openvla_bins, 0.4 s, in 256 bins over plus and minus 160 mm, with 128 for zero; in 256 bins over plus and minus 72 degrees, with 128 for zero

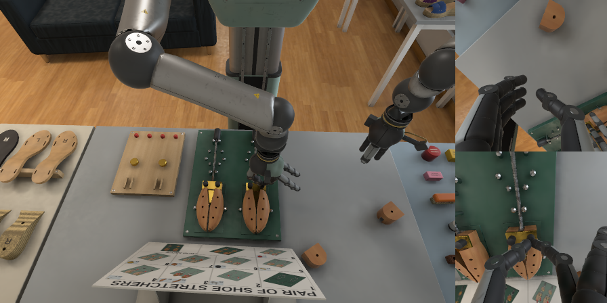R 108 92 796, 3 57 82, 100 3 -5, 0, tips 0 -8 145, 23 103 129, 0 7 147, -23 99 132. L 406 11 756, 3 57 82, -68 62 -40, 15, tips 0 17 145, 23 -16 147, 0 -15 147, -23 -15 147. Base. Camera 775, -2 -57 -82

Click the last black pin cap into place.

128 133 137 128 128 128 0 128 132 126 128 123 132 128 122 125 128 125 131 128 128 128 128 128 128 30 128 128 128 128 128 128 128 128 128 128 128 128 128 128 128
